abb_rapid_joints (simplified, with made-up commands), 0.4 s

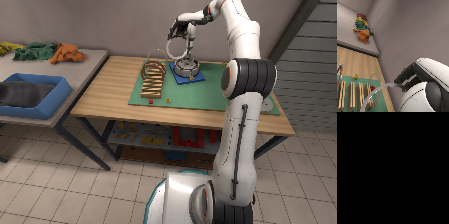R joints 1 37 49 24 85 -87, 784 173 959, 7 27 -96, 54 80 27, 90, tips 21 -9 177, 21 140 178, 9 64 89, -14 61 80, -31 59 72. Torso joints 253. Base. Head 5 52. Camera 17 164 1313, 62 6 -78, 9 -100 0
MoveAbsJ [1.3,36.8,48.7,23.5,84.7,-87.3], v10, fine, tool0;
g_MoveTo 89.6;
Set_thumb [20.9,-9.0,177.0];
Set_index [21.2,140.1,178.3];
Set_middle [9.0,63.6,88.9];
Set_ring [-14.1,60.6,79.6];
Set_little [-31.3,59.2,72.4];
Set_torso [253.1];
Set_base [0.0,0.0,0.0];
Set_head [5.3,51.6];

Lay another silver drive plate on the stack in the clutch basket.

MoveAbsJ [4.7,40.2,46.4,25.8,88.6,-76.7], v60, fine, tool0;
g_MoveTo 74.2;
Set_thumb [21.9,5.3,180.3];
Set_index [21.2,124.2,180.6];
Set_middle [8.9,63.6,88.8];
Set_ring [-14.3,61.0,79.5];
Set_little [-30.7,59.1,72.3];
Set_base [0.0,-0.1,0.0];
